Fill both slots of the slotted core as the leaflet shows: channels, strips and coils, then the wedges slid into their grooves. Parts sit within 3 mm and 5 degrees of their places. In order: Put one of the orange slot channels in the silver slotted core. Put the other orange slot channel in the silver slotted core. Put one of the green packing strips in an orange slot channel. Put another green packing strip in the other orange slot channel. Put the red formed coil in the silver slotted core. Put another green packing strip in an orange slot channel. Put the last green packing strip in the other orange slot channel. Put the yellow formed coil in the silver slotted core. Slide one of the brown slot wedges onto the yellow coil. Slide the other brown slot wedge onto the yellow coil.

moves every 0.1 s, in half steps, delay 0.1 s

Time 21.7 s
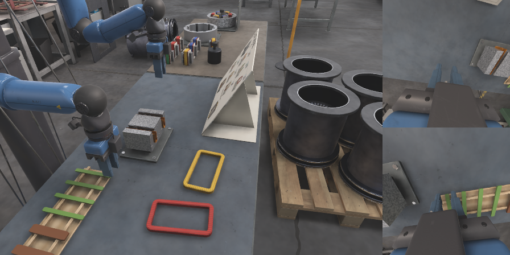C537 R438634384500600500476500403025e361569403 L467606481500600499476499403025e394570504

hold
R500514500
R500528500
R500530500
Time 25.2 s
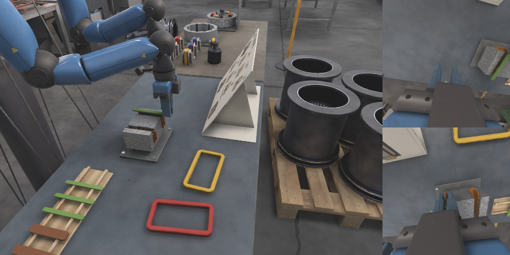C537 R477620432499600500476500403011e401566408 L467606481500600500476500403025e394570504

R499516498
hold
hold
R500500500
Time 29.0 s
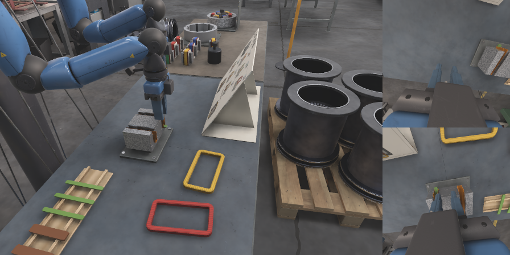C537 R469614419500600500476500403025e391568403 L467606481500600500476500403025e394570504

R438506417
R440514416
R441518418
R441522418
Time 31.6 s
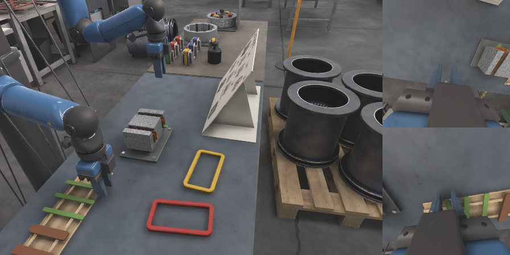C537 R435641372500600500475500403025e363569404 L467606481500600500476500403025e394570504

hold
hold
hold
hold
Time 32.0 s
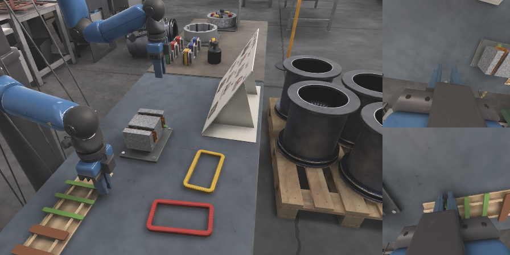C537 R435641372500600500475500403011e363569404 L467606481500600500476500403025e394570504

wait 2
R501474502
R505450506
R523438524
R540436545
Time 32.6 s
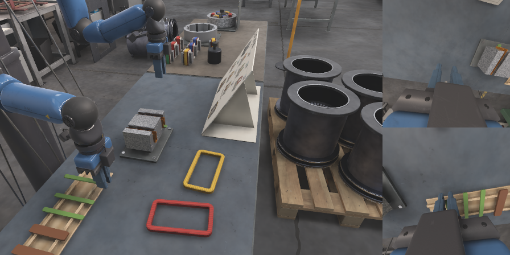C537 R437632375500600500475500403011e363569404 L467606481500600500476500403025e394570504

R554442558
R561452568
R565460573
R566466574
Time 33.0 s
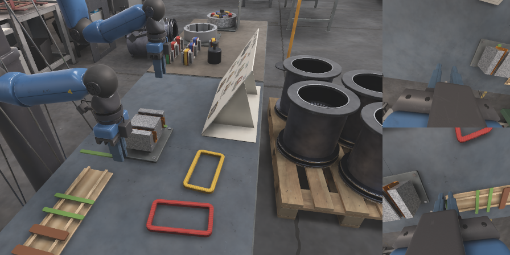C537 R450621389500600499475499403011e371570400 L467606481500600500476500403025e394570504

R566472574
R569478575
R568488574
R561498568
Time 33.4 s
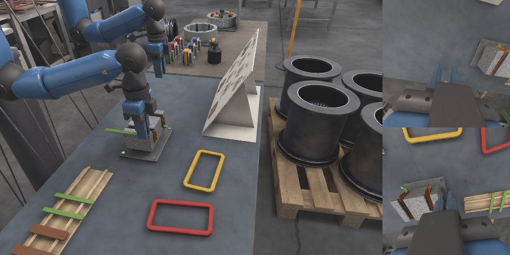C537 R465616405500600500475500403011e386569400 L467606481500600500476500403025e394570504

R542514548
R525526528
R510530511
R501526502
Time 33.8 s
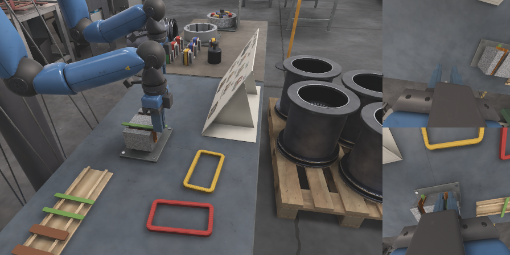C537 R472620413499600500475500403011e393568402 L467606481500600500476500403025e394570504

R500514500
R500504500
hold
hold
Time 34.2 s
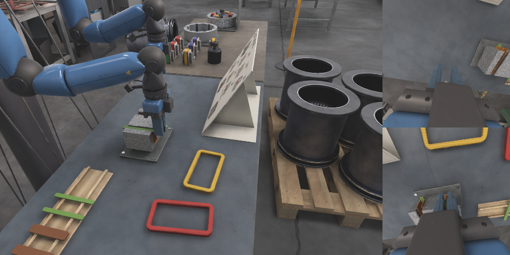C537 R472623413500600500475500403011e393568402 L467606481500600500476500403025e394570504

R500500500
R500502500
R500508500
R498510501
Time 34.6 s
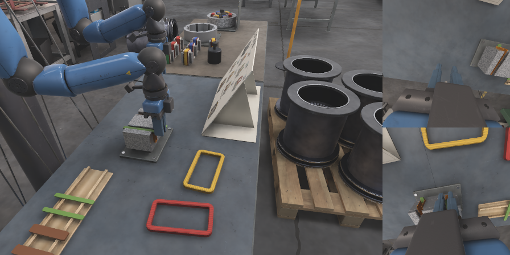C537 R472624413500600500475500403011e393568402 L467606481500600500476500403025e394570504

R498506501
R500502500
hold
hold
R497514499
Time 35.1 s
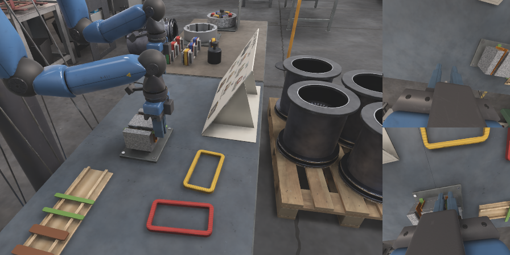C537 R472625413500600500475500403011e393568402 L467606481500600500476500403025e394570504

R497530499
R498534501
R498528501
R498516501
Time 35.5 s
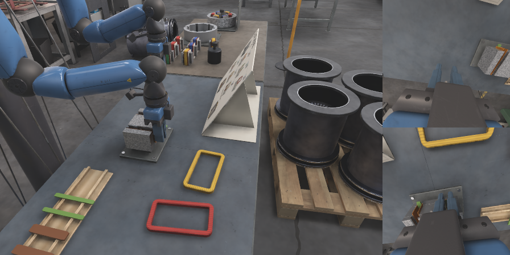C537 R471631413500600500475500403011e392568402 L467606481500600500476500403025e394570504

hold
R498500501
hold
hold
hold
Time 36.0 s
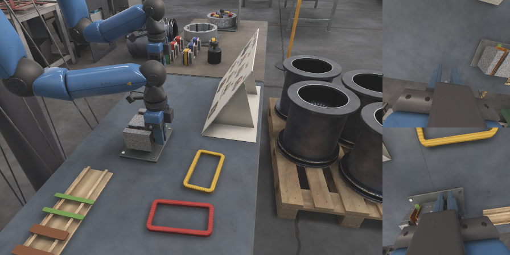C537 R471632413500600500475500403011e392568402 L467606481500600500476500403025e394570504

R500500500500500500511
hold
hold
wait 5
R504476498500502500508
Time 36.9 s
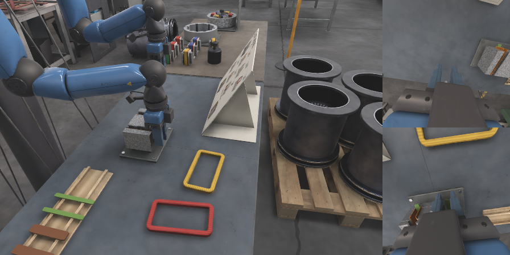C537 R471632413500600500475500403022e392568402 L467606481500600500476500403025e394570504

R508450494500504500500
R507434479500514500500
R500432460500528500500
R497450435500544500500
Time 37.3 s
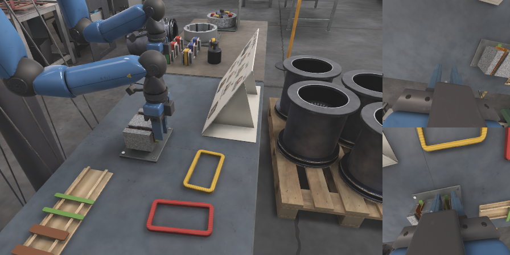C537 R472623411500600500470500405030e393568401 L467606481500600500476500403025e394570504

R496474415500558500500
R496494406498564501500
R496508406498566501500
R496520406500566500500
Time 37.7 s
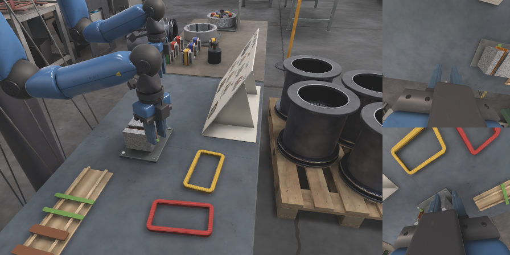C537 R471616391500600500430500429030e392568397 L467606481500600500476500403025e394570504

R496528406500566500500
R498536407498566501500
R498542407498564501500
R496550411497562499500
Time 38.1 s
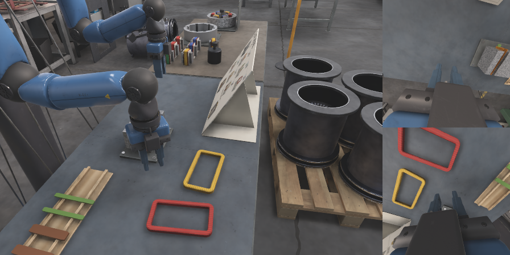C537 R471623370500600501404500473030e395567392 L467606481500600500476500403025e394570504

R496554419497558499500
R497550441500542500500
R500542464500524500500
R499524485497510499500
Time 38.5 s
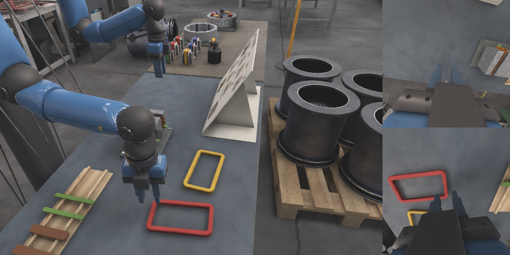C537 R470635354500600501400499510030e399566388 L467606481500600500476500403025e394570504

hold
hold
R500500500500500500500
hold
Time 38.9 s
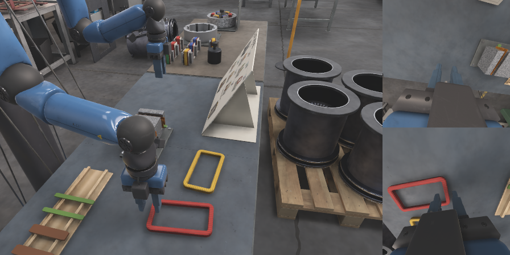C537 R470636353500600500401500512030e398566388 L467606481500600500476500403025e394570504

hold
R500516500
R500532500
R500536500
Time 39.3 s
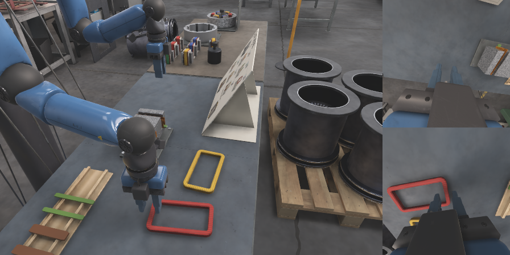C537 R470639353500600500401500513030e399566387 L467606481500600500476500403025e394570504

R500530500
R500518500
hold
hold
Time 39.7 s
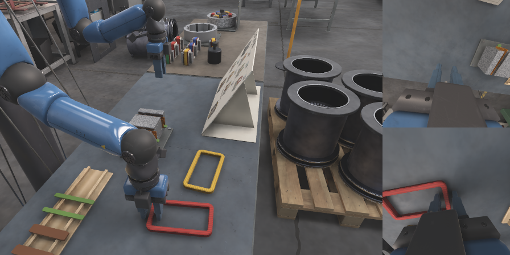C537 R470645353500600500401500513030e400565387 L467606481500600500476500403025e394570504

hold
hold
R500500500500500500470
hold
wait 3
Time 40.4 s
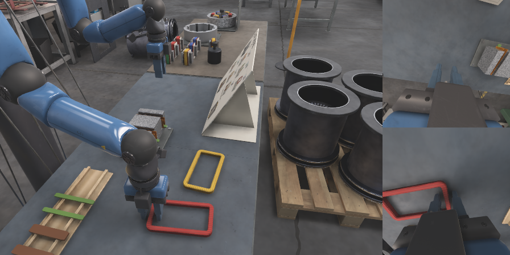C537 R470645353500600500401500512019e400565387 L467606481500600500476500403025e394570504

hold
hold
hold
R499472503
R496446511
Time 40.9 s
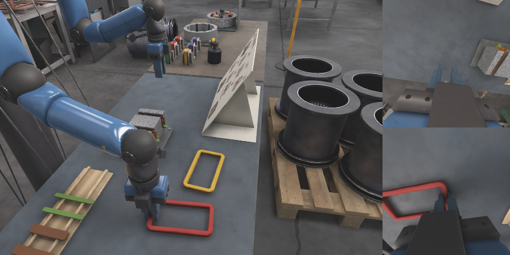C537 R470644353499600500401499513011e400566387 L467606481500600500476500403025e394570504

R490430534499502498500
R476424559
R468432579501504497500
R466446588501504497500
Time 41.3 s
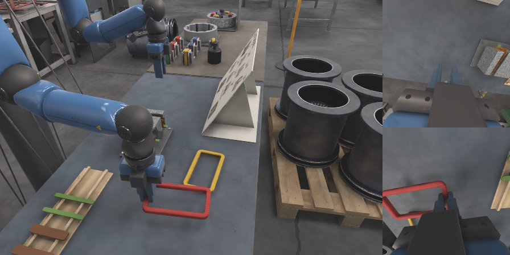C537 R466629363500600500401500514011e390568393 L467606481500600500476500403025e394570504

R463458592501504497500
R462464595501504497500
R461470597501504497500
R462474599501504497500
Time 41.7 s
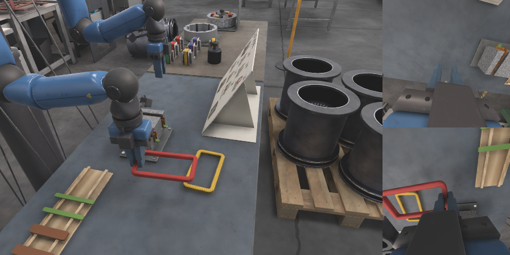C537 R458620383501600499401501517011e378570399 L467606481500600500476500403025e394570504

R460478600501504497500
R460480600502504499500
R460484600502504499500
R461488602501506497500
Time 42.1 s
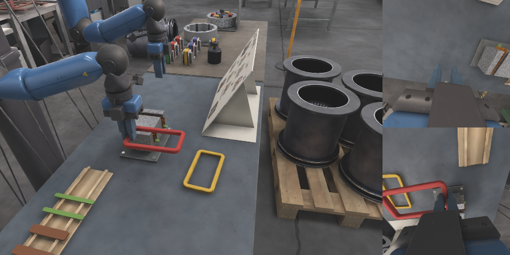C537 R449616405501600499402501520011e369570399 L467606481500600500476500403025e394570504

R460496600
R464502594501504497500
R470512575
R480522550501502497500
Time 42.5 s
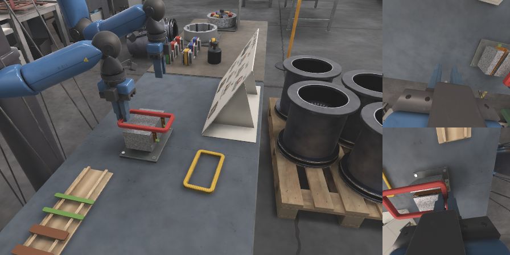C537 R441616426502600499403502524011e367570396 L467606481500600500476500403025e394570504

R491528527
R497528508
R500516500
hold
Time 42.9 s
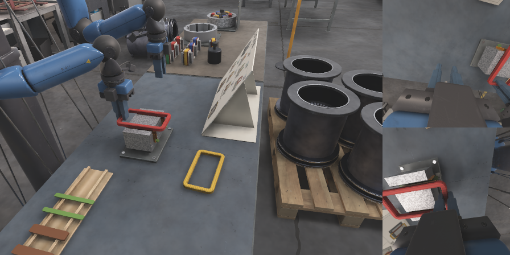C537 R439622431501600499403502524011e367570395 L467606481500600500476500403025e394570504

hold
R500502500
R502510499
R502520499
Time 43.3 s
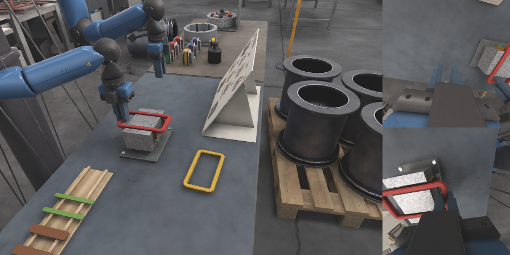C537 R439624431502600499403502524011e366570395 L467606481500600500476500403025e394570504

R501524502
R500526500
R500524500
R500514500
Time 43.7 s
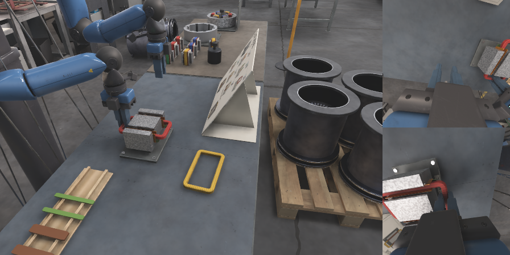C537 R439630431502600500403502524011e367570395 L467606481500600500476500403025e394570504

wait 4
R500498500499500498511
hold
hold
R500498500
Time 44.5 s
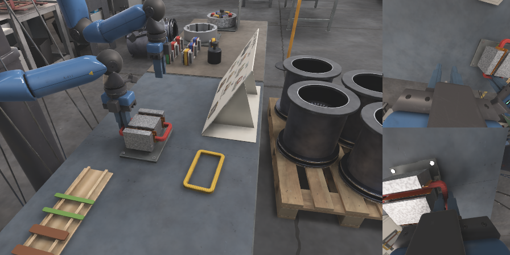C537 R439631431502600499403502524011e366570395 L467606481500600500476500403025e394570504

hold
hold
hold
hold
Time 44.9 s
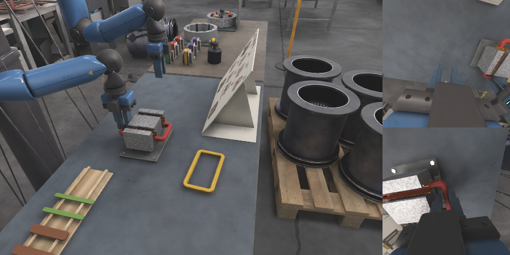C537 R439631431503600499403503524022e366570395 L467606481500600500476500403025e394570504

R500478500500500500503
R498456501
R497446499 L500498500
R496446497501498502500
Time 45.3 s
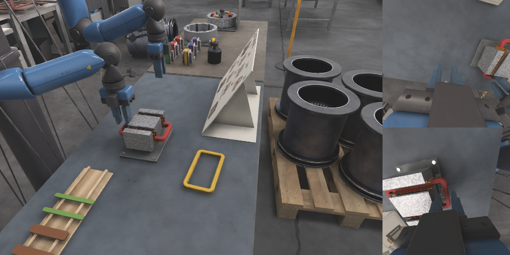C537 R439623431503600499403503524025e366570395 L467606481500600500476500403025e394570504

R497456481501488502500
R497468459500474500500
R494482434500458500500
R491492415498446501500
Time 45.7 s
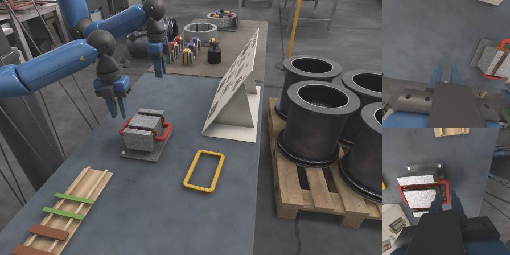C537 R438615422502600500400502505025e362569395 L467606481500600500476500403025e394570504

R490500404498440501500
R491508402498438501500
R491512402498436501500
R491516402498436501500
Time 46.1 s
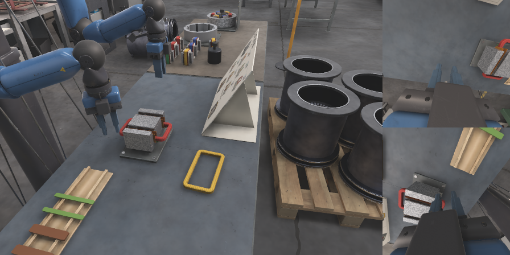C537 R436616401502600501409502459025e356568399 L467606481500600500476500403025e394570504

R491520402498438501500
R491524402496438502500
R491528402496436500500
R491534402497438499500
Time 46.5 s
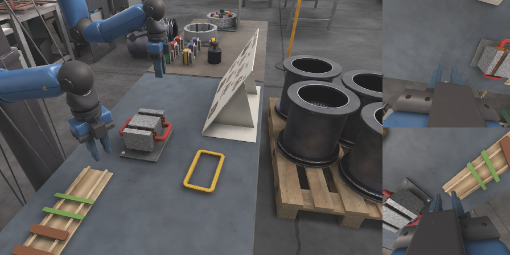C537 R434621379501600501439501421025e358568405 L467606481500600500476500403025e394570504

R494542407498442501500
R493548419496448502500
R497546444496464500500
R498540470497480499500
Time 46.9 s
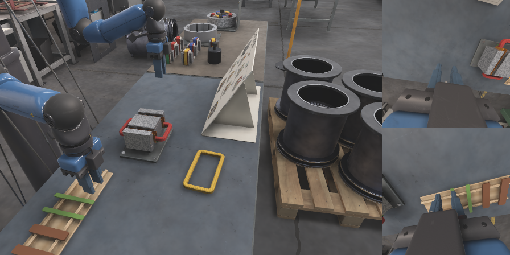C537 R432631362500600501472501404025e365569405 L467606481500600500476500403025e394570504

R498524487
hold
hold
R500500500
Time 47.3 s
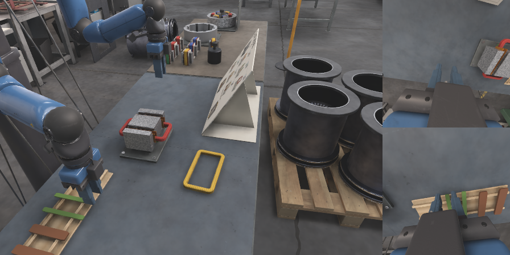C537 R432634361500600500475500403025e366569405 L467606481500600500476500403025e394570504

R502504499
R500514500
R500526500
R500530500
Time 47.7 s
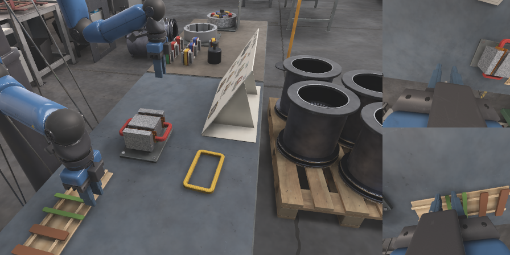C537 R432638361500600500475500403025e366569405 L467606481500600500476500403025e394570504

R500524500
R500514500
hold
hold
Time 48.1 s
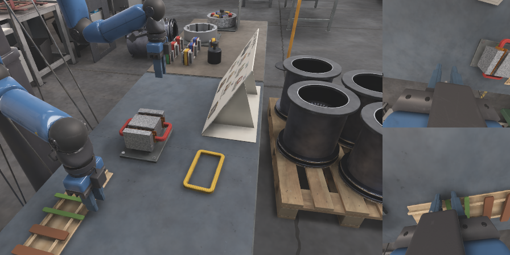C537 R432641360500600500475500403025e367570405 L467606481500600500476500403025e394570504

hold
R498500501500500500475
hold
hold
hold
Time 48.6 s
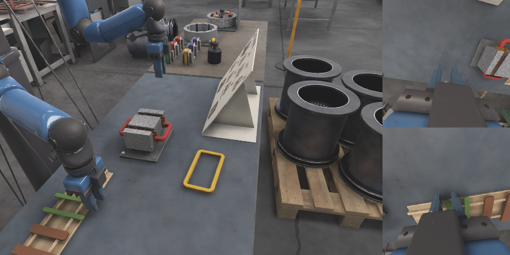C537 R432641361500600500475500403013e367570405 L467606481500600500476500403025e394570504

hold
hold
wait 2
R503476501
R506452508
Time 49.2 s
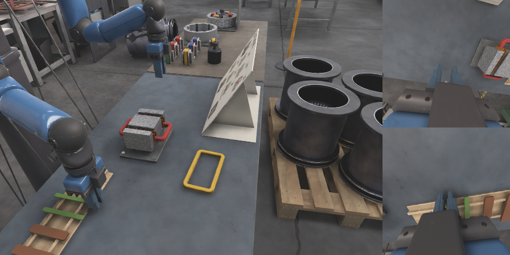C537 R432639361500600500475500403011e366570405 L467606481500600500476500403025e394570504

R521442528
R536442549
R547446564
R553454572
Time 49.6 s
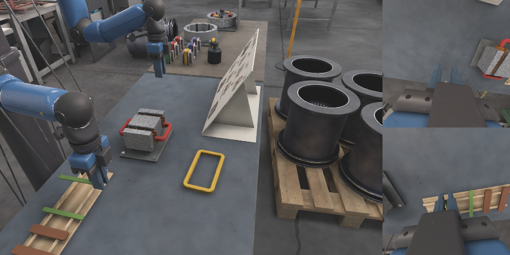C537 R439626370500600499475499403011e366570403 L467606481500600500476500403025e394570504

R558462576
R559468578
R562474579
R561478582
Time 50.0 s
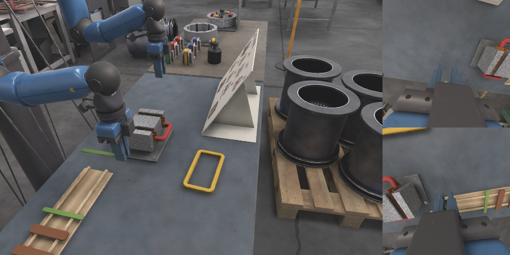C537 R452619387500600499475499403011e374570399 L467606481500600500476500403025e394570504

R561480582
R561486582
R560496580
R553504572
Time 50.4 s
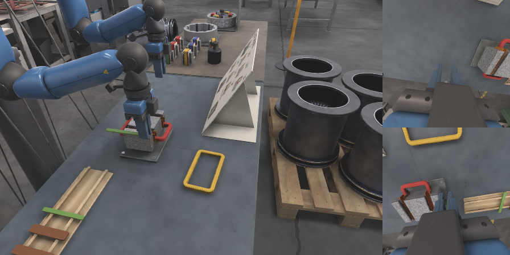C537 R466616405500600499475499403011e387569400 L467606481500600500476500403025e394570504

R538514550
R523524529
R511530513
R502528504
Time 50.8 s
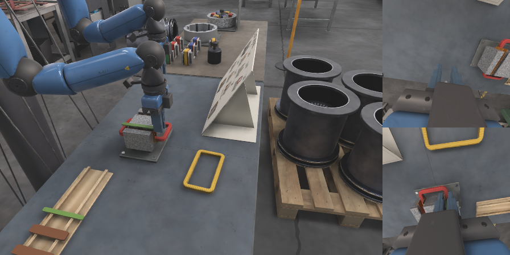C537 R472621413500600500475500403011e393568402 L467606481500600500476500403025e394570504

R500514500
hold
R500500500
hold
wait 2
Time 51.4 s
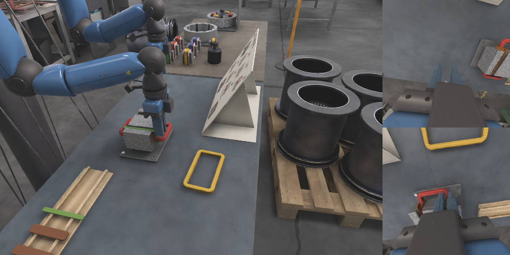C537 R472623413500600500475500403011e392568402 L467606481500600500476500403025e394570504

R498502501
R500508500
R500510500
R499508498
hold
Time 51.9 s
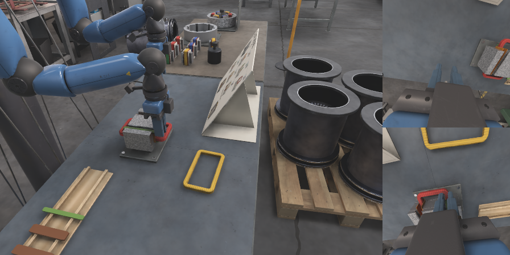C537 R472624413500600500475500403011e393568402 L467606481500600500476500403025e394570504

hold
R499500498
R499494498
R500494500
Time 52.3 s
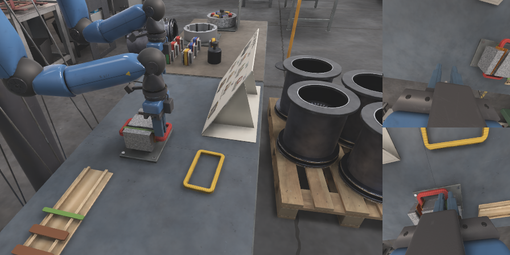C537 R472624413500600500475500403011e392568402 L467606481500600500476500403025e394570504

hold
hold
hold
R500506500
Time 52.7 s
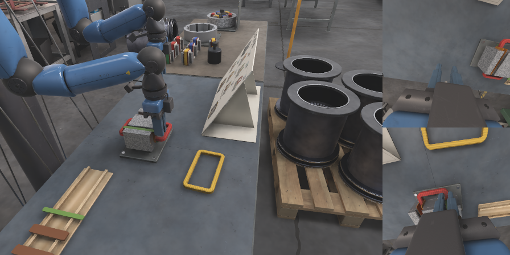C537 R472623413500600500475500403011e392568402 L467606481500600500476500403025e394570504

R500512500
R500510500
hold
hold
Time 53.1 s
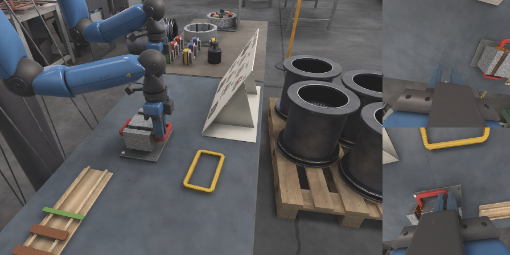C537 R472625413500600500475500403011e392568402 L467606481500600500476500403025e394570504

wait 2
R497512499
R496522500
R496516502
R498504501
